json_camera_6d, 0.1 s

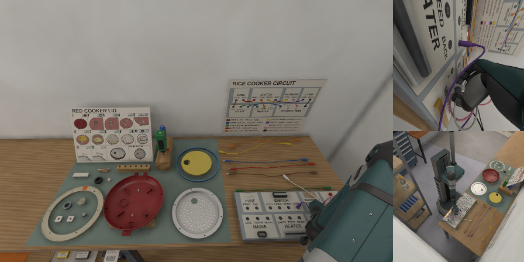R 541 356 758, 77 48 42, 1 -67 75, 0, tips 16 36 106, 18 56 110, 6 45 63. Base. Camera 805, 0 -75 -66
{"arm": {"position": [0.541, 0.356, 0.758], "rotation": [-0.641, 0.569, 0.516, 0.007, -0.667, 0.745], "gripper": 0.000, "thumb": [0.016, 0.036, 0.106], "index": [0.018, 0.056, 0.110], "middle": [0.006, 0.045, 0.063]}, "base": [0.000, 0.000, 0.000]}

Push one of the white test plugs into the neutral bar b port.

{"arm": {"position": [0.540, 0.355, 0.757], "rotation": [-0.641, 0.572, 0.511, 0.006, -0.663, 0.749], "gripper": 0.000, "thumb": [0.020, 0.057, 0.092], "index": [0.023, 0.035, 0.093], "middle": [0.006, 0.045, 0.063]}, "base": [0.000, 0.000, 0.000]}
